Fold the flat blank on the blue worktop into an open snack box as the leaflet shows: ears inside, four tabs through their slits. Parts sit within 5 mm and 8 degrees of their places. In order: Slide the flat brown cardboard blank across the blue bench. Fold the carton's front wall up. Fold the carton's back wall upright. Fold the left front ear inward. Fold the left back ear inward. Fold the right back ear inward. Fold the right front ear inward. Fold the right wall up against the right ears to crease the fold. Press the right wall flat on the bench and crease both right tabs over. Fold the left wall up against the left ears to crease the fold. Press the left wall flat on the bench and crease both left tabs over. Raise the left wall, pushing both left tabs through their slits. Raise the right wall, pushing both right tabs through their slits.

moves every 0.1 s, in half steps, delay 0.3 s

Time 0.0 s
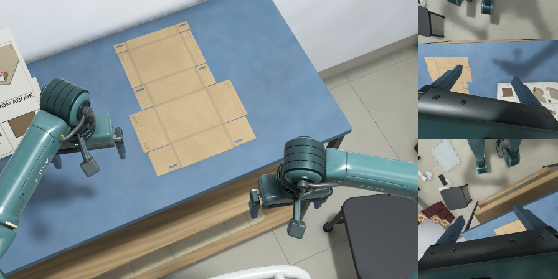C564 R542753332499600500402499482110e616711322 L450746353499600500402499481110e423706285

hold
B501498503
B504492512
B507484524
B511477533
B513472540
B515470544
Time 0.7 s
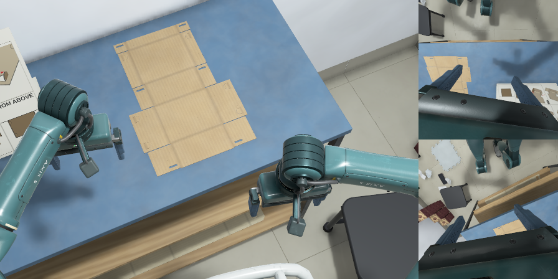C564 R542753335499600500402499478110e616711327 L449746352499600500402500478110e425706283

B515470545
B514473542
B511477534
B508483525
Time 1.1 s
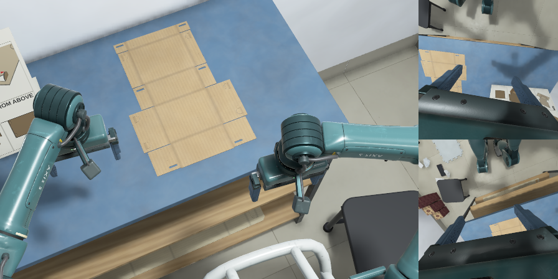C564 R542753344499600500406499467110e617711341 L448746350499600500406499467110e430706279

B505490515
hold
hold
hold
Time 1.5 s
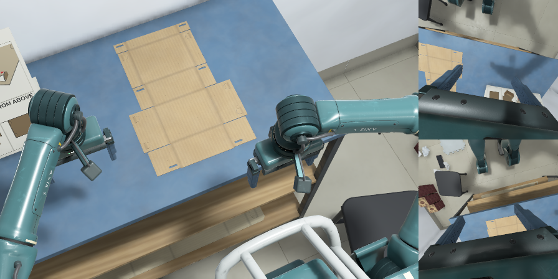C564 R541753351499600499409499458110e615711358 L447746349499600500409499458110e436706276

hold
hold
R482524527505500503500
R461548554511500505500
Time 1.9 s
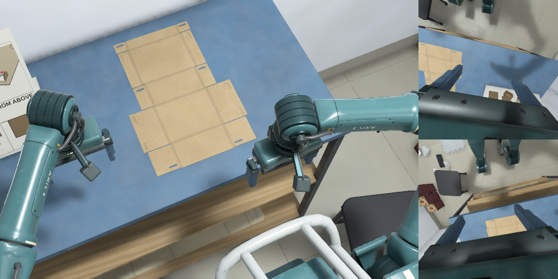C564 R540753351499600499409499458110e615711359 L446746348499600500409499458110e437706275

R455560567513500505500
R454560569515500505497e470516519
R454560569516500508500e471516517
R453560570516500508500e469520518
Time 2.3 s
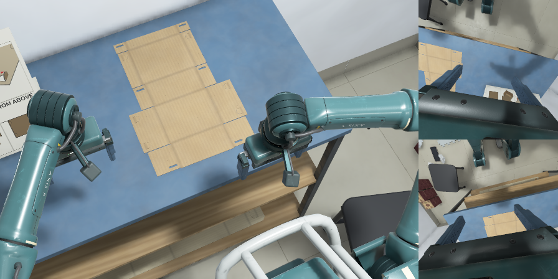C564 R534761361497600506409499458110e610715363 L446746348499600500409499458110e437706275

R451560569515500505500
R451560569515502505500
R453560570516500508500
R454560569516500508496
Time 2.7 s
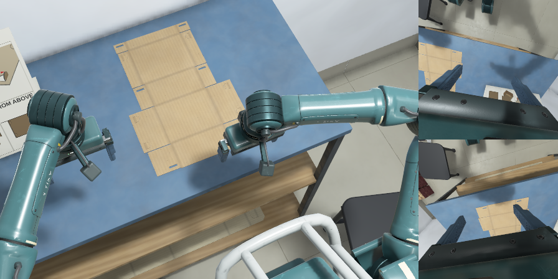C564 R524774376492598516409500458107e603719367 L446746348499600500409499458110e437706275

R454560569516500508500
R451560569517500506493e456528511
R451560569515500505500e453528510
R451558569514500507500
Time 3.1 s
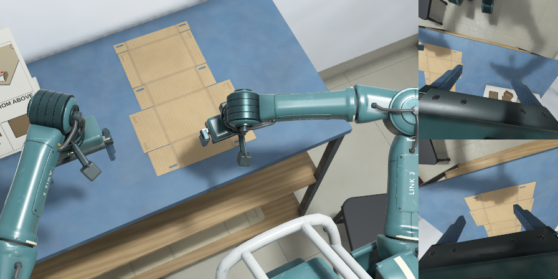C564 R513788391487595527409500458103e595726371 L446746348499600500409499458110e437706276

R453558570516500508500
R454558569516500508500
R456556565514500507500
R458550560513500505500
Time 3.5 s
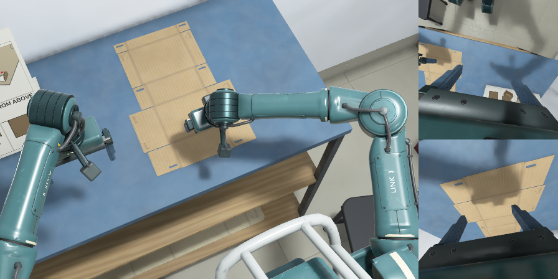C564 R504799404484592536409500459100e587731373 L446746348499600500409499458110e437706275

R475530537509500505500
hold
R501498503
R499498502
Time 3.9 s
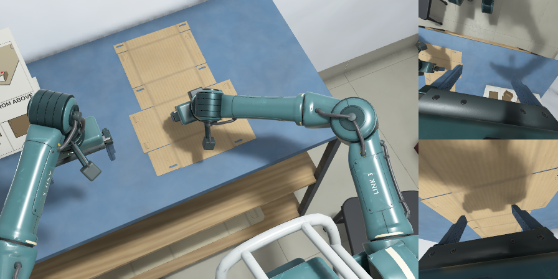C564 R495811417480587545409500459100e576743374 L446746348499600500409499458110e437706275

hold
hold
hold
R496514495 L509522496505494487495
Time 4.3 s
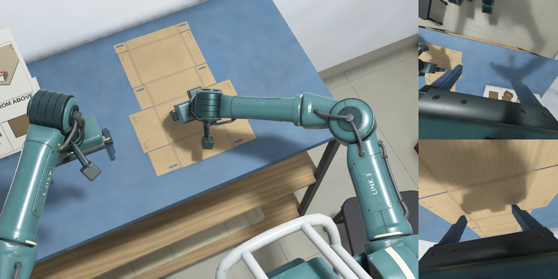C564 R495811418479587545409500459100e576743374 L446746348499600500409499458110e437706276

R492526489 L518544491510488471491
R493526492 L517554488511486465500
R497518492 L520552488511486465495
R499512475 L522550489511486465500
R499512450 L521550490510486467496e465544458
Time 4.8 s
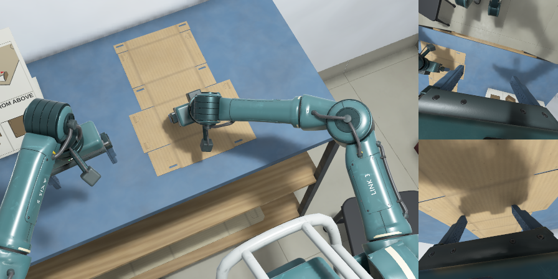C564 R494814417479587545409500459100e575744374 L448751347509599504412510454101e432709272

R499512436 L518550491510486467500e470544458
R500510435500498496500 L518548491510486467495
R500510435 L516548490511486465500
R499510432499498497500e492482494 L516550490513486466496
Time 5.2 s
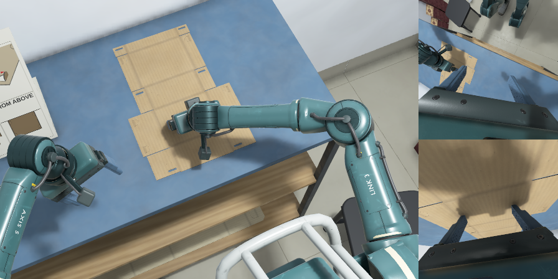C564 R493815410478586546409498459100e575743373 L453764345536592515425539447092e422722261

R498512434 L516548490512486468500
R498510434 L518548491510488467495
R500510433 L515546492510488467500
R500510435499496497500 L514546489510486467496
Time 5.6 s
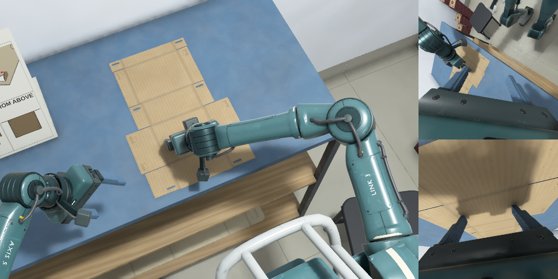C564 R492815396478586546409499459100e574739372 L457775342556578528444561444083e416734252

R498510434 L514546489513486466500
R499510432 L513548491513486466495
R500510435 L513548491510486467500
R500508439497498496500 L513546491510486467496
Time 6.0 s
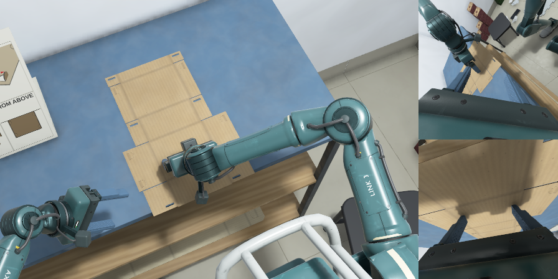C564 R492815383478586546409499458100e571737371 L461785340570559540467577445074e414746243

R501492458 L512546490510486467500
R500476482e497492496 L512544490509486469495e502542483
R498474499e503482495 L510530494509492478500e505540487
R500484500 L505518496505494487500e505532489
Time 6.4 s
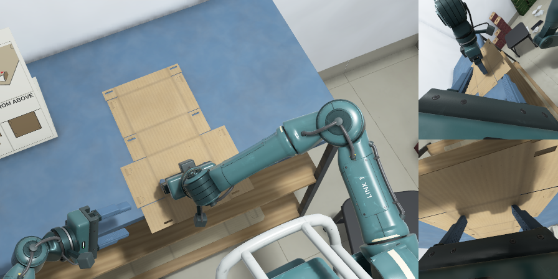C564 R491815370478586546409499458100e568736369 L464795338578536552494586450065e414755238

R500490500 L504512497502496492500e505530489
R500490500 L505512496502498492500e506534488
R500492500 L503512495502498492500e506532488
R500492500 L504512497502496492500e508536488
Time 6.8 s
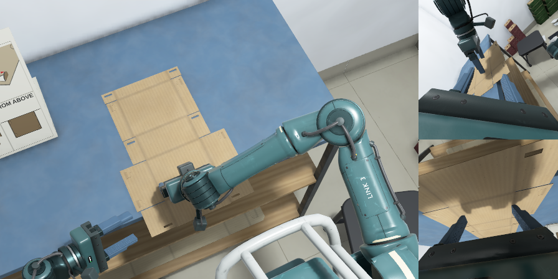C564 R491811370478587545410500457100e568733369 L466801337579522558509588454060e414761236

R500490500 L504512500505496491500e508536488
R500490500 L502512496505496491500e511538488
L499506497e507522490
L498504499e503508495
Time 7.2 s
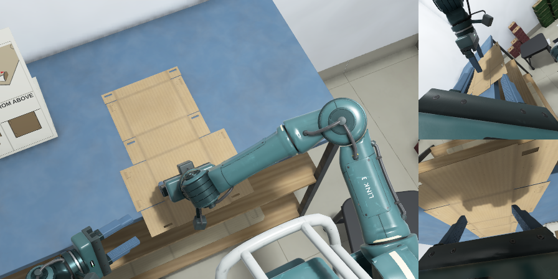C564 R491809370478587545410500457100e569732368 L467804336578515560516588456060e416771233

hold
hold
hold
R511496505493506501497 L513510500507500504500e509528496
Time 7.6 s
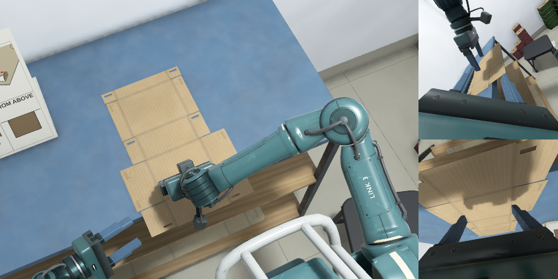C564 R491808370478587545410500457100e569731368 L467805336578512561519589458060e417774232

R521492511484510501500 L521518499514500507500e521558486
R525492513479514503495 L522524500516498508500e529570483
R529490514476516503500 L529526506520498510500e536578487
R534488517473520504496 L540528509524498510500e547590492
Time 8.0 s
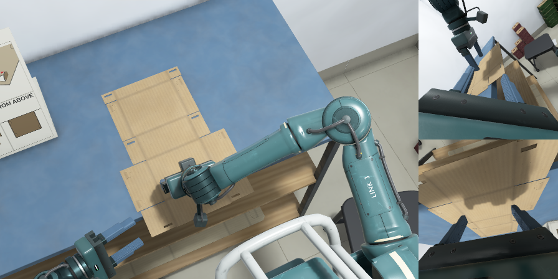C564 R494807371480589541408497461097e572731369 L469807336578511562517591463060e419780230

R536486518471522503500 L549520518517498506500e545582505
R537486516470520502497 L553508529e534564522
R537486516470520502500 L554502534e528552532
R536486518471522503497 L555502533e523542534
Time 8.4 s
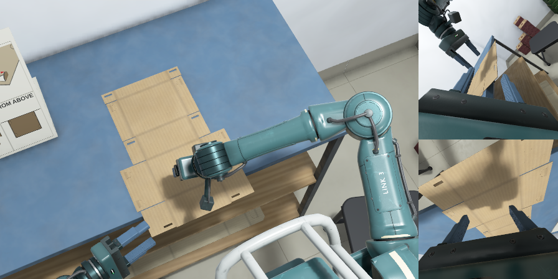C564 R501804374482595525404488476089e583733372 L478812338576506564512597477060e428798229

R534484517471522503500 L550500530e513528536
R534486517471520503500 L545500527
R521490511481512502500 L528500516
hold
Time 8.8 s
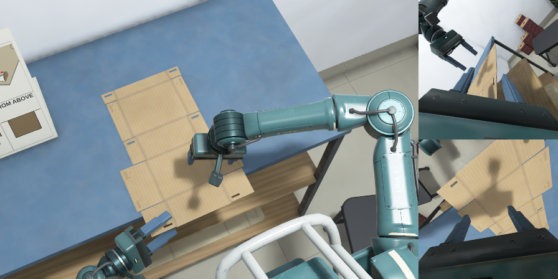C564 R508800378482598506402482495083e593736374 L489813345576506564512597477060e433807236

R500500500
hold
hold
hold
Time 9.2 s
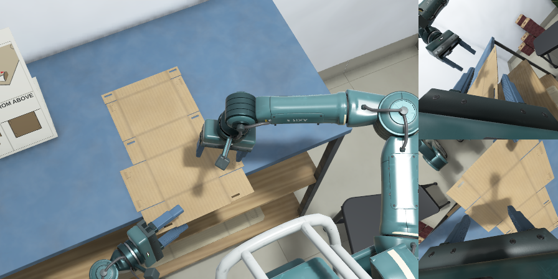C564 R511799379481598499402481502083e596737374 L493813347576506564512597477060e433808239

L500500500500500500460
L500500500500500500460
L500500500500500500460
L500500500500500500460
L500500500500500500461
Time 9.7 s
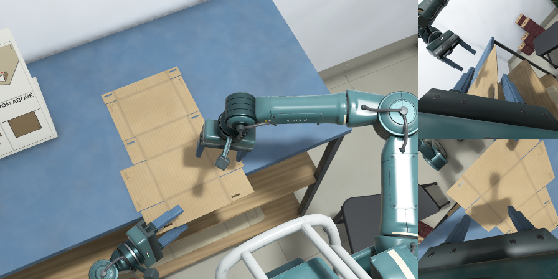C564 R511799380481598499402481502083e596737374 L493813347576506564511597477052e433808239

hold
hold
hold
hold
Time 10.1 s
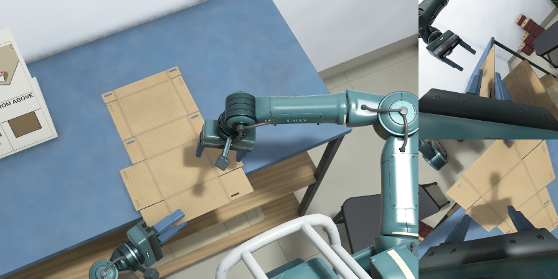C564 R511799380481598499402481502083e596737374 L493813347576506564511597477016e433808239

hold
R507496504495504502496 L500498500493500496500
R520490510483514503500 L500490500480502490500
R532484516473520504497 L501482498469502486500
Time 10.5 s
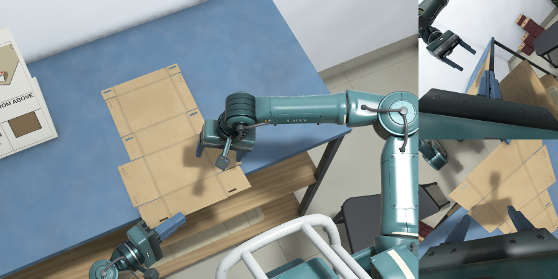C564 R511799380481598499402481502083e596737374 L493813347576506564511597477001e433808239

R534484517469520504500 L501480498465502485500
R534484517470520502497 L502480496466502483500
R534482517470520502500 L500482496466500483500
R534480517470522502496 L501484494466500483500
